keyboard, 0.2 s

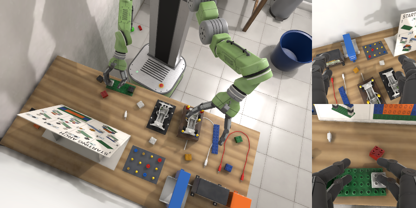R -182 1037 491, -24 70 -68, -95 -2 32, 50, tips 18 -33 146, 18 33 146, -18 34 145, -18 -33 147. L 218 725 177, -46 72 -52, -75 0 66, 126, tips 18 74 147, 18 -74 147, -18 -74 147, -18 74 147. Base. Camera 1088, 5 94 34, 100 -5 0

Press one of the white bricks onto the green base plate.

R> r1 x1 middle 0 0 1
